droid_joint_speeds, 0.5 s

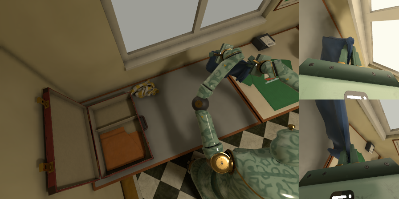R joints 140 -1 -90 59 -130 97 -44, 699 34 358, 70 5 -71, 70 -26 67, 8. L joints 124 22 -63 62 89 -109 -37, 772 216 364, 72 9 -69, 68 -26 68, 10. Torso joints 142. Base. Camera 99 537 1110, 40 10 -91, 8 -99 -7

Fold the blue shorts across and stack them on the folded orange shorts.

[0.00, 0.01, 0.00, 0.01, 0.00, 0.00, 0.00, 0.95, 0.00, -0.01, 0.00, 0.00, 0.00, 0.00, 0.00, 0.95, 0.000, -0.022, 0.129, 0.414]
